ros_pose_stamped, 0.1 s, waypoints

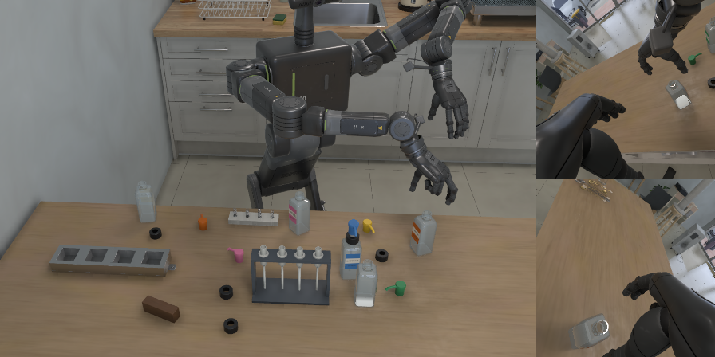R 574 151 1084, -1 0 -100, 77 64 -1, 86, tips 15 -5 124, 23 94 126, 6 99 125, -10 40 66, -21 39 60. L 407 277 1186, 0 0 -100, -100 0 0, 96, tips 15 12 123, 21 -106 124, 4 -106 125, -13 -107 122, -28 -104 102. Base. Camera 1599 -666 2014, -78 26 -57, 33 94 -2
right_pose: {position: {x: 0.5740, y: 0.1510, z: 1.0843}, orientation: {x: -0.425, y: -0.905, z: 0.002, w: 0.004}}
right_gripper: {position: 0.0864}
right_thumb: {thumb_x: 0.0152, thumb_y: -0.0049, thumb_z: 0.1243}
right_index: {index_x: 0.0232, index_y: 0.0943, index_z: 0.1255}
right_middle: {middle_x: 0.0060, middle_y: 0.0986, middle_z: 0.1253}
right_ring: {ring_x: -0.0099, ring_y: 0.0398, ring_z: 0.0661}
right_little: {little_x: -0.0210, little_y: 0.0388, little_z: 0.0601}
left_pose: {position: {x: 0.4075, y: 0.2774, z: 1.1863}, orientation: {x: 0.707, y: -0.707, z: 0.001, w: 0.001}}
left_gripper: {position: 0.0960}
left_thumb: {thumb_x: 0.0150, thumb_y: 0.0120, thumb_z: 0.1231}
left_index: {index_x: 0.0211, index_y: -0.1056, index_z: 0.1242}
left_middle: {middle_x: 0.0040, middle_y: -0.1062, middle_z: 0.1253}
left_ring: {ring_x: -0.0126, ring_y: -0.1069, ring_z: 0.1215}
left_little: {little_x: -0.0282, little_y: -0.1044, little_z: 0.1022}
base: {forward: 0.0000, left: 0.0000, turn_left: 0.000}

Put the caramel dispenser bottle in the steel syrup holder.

right_pose: {position: {x: 0.5742, y: 0.1508, z: 1.0364}, orientation: {x: -0.425, y: -0.905, z: 0.003, w: 0.000}}
right_gripper: {position: 0.0525}
right_thumb: {thumb_x: 0.0152, thumb_y: 0.0144, thumb_z: 0.1243}
right_index: {index_x: 0.0236, index_y: 0.0800, index_z: 0.1256}
right_middle: {middle_x: 0.0060, middle_y: 0.0794, middle_z: 0.1253}
right_ring: {ring_x: -0.0099, ring_y: 0.0401, ring_z: 0.0661}
right_little: {little_x: -0.0214, little_y: 0.0390, little_z: 0.0607}
left_pose: {position: {x: 0.4075, y: 0.2775, z: 1.1864}, orientation: {x: 0.707, y: -0.707, z: 0.000, w: 0.001}}
base: {forward: 0.0003, left: 0.0003, turn_left: 0.000}
